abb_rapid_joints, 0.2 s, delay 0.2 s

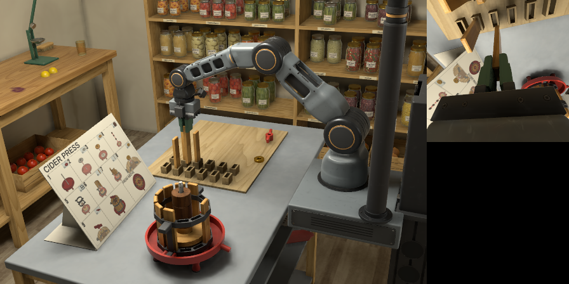R joints 5 43 71 0 65 -94, 622 -44 216, 1 0 -100, -100 2 -1, 9. Torso joints 591. Base. Camera -177 1420 971, 39 -81 -44, -91 -41 -5
MoveAbsJ [4.6,43.0,71.2,0.2,65.2,-93.7], vmax, fine, tool0;
g_MoveTo 9.2;
Set_torso [591.4];
Set_base [0.0,0.0,0.0];

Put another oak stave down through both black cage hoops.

MoveAbsJ [-3.4,30.8,78.0,0.4,70.7,-75.7], vmax, fine, tool0;
g_MoveTo 6.5;
